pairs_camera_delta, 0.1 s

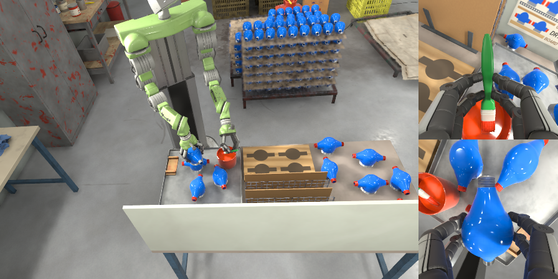R -87 87 1639, 25 68 69, -82 53 -23, 69, tips 19 -43 146, 18 42 146, -18 42 146, -18 -43 146. L 123 64 1632, 17 98 -11, -94 13 -31, 12, tips 18 12 146, 18 -16 146, -18 -11 145, -18 11 145. Base. Camera 1396, -12 -68 -73

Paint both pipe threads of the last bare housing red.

R: position x=+26 y=-42 z=+26 rotation rx=-0.8 ry=-5.0 rz=-8.5 grip=-15 thumb thumb_x=+0 thumb_y=+34 thumb_z=-9 index index_x=+0 index_y=-53 index_z=-21 middle middle_x=+0 middle_y=-53 middle_z=-21 ring ring_x=+0 ring_y=+55 ring_z=-20 | L: position x=+0 y=+6 z=+9 rotation rx=-0.1 ry=+0.0 rz=+0.0 grip=-12 thumb thumb_x=+0 thumb_y=-32 thumb_z=-20 index index_x=+0 index_y=+45 index_z=-31 middle middle_x=+0 middle_y=+43 middle_z=-32 ring ring_x=+0 ring_y=-43 ring_z=-32 | base forward=+0 left=+0 turn_left=+0.0
